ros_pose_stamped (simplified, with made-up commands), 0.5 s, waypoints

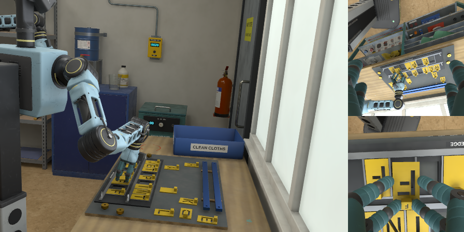R 240 -318 65, -8 22 -97, 94 34 0, 30, tips 19 -23 131, 19 23 131, -19 14 129, -19 -13 129. L 301 140 445, -1 -34 -94, 100 0 -1, 112, tips 19 66 131, 19 -66 131, -19 -66 131, -19 66 131. Base. Camera -900 -1044 652, 88 41 -23, 43 -90 7
right_pose: {position: {x: 0.2397, y: -0.3179, z: 0.0651}, orientation: {x: -0.571, y: -0.812, z: -0.068, w: 0.095}}
right_gripper: {position: 0.0299}
right_thumb: {thumb_x: 0.0186, thumb_y: -0.0232, thumb_z: 0.1307}
right_index: {index_x: 0.0186, index_y: 0.0229, index_z: 0.1308}
right_middle: {middle_x: -0.0186, middle_y: 0.0142, middle_z: 0.1294}
right_ring: {ring_x: -0.0186, ring_y: -0.0131, ring_z: 0.1291}
left_pose: {position: {x: 0.3012, y: 0.1404, z: 0.4445}, orientation: {x: 0.697, y: 0.695, z: -0.125, w: 0.120}}
left_gripper: {position: 0.1117}
left_thumb: {thumb_x: 0.0186, thumb_y: 0.0661, thumb_z: 0.1310}
left_index: {index_x: 0.0186, index_y: -0.0661, index_z: 0.1311}
left_middle: {middle_x: -0.0186, middle_y: -0.0661, middle_z: 0.1310}
left_ring: {ring_x: -0.0186, ring_y: 0.0661, ring_z: 0.1310}
base: {forward: 0.0000, left: 0.0000, turn_left: 0.000}

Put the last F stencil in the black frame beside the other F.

right_pose: {position: {x: 0.2339, y: -0.3115, z: 0.0530}, orientation: {x: -0.558, y: -0.820, z: -0.071, w: 0.103}}
right_thumb: {thumb_x: 0.0186, thumb_y: -0.0224, thumb_z: 0.1309}
right_index: {index_x: 0.0186, index_y: 0.0232, index_z: 0.1308}
right_middle: {middle_x: -0.0186, middle_y: 0.0018, middle_z: 0.1246}
right_ring: {ring_x: -0.0186, ring_y: -0.0010, ring_z: 0.1243}
left_pose: {position: {x: 0.3015, y: 0.1402, z: 0.4445}, orientation: {x: 0.697, y: 0.695, z: -0.126, w: 0.120}}
base: {forward: 0.0001, left: 0.0001, turn_left: 0.000}
